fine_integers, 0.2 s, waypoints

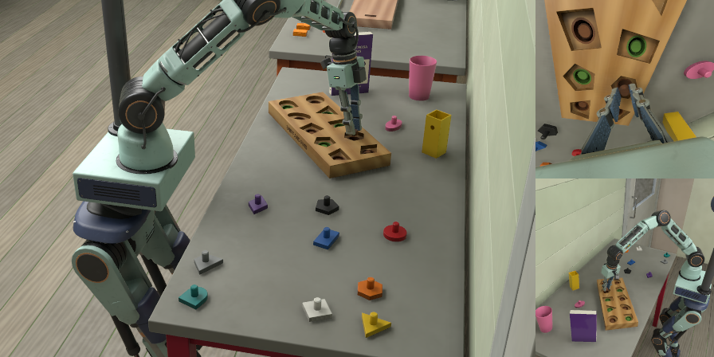R 494 355 977, 19 -9 -98, 42 91 0, 21. Base. Camera 677 -1547 1949, -19 84 -52, 98 22 1
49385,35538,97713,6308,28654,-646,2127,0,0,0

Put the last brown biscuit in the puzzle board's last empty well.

49511,35533,96720,6309,28655,-651,1950,-14,2,0
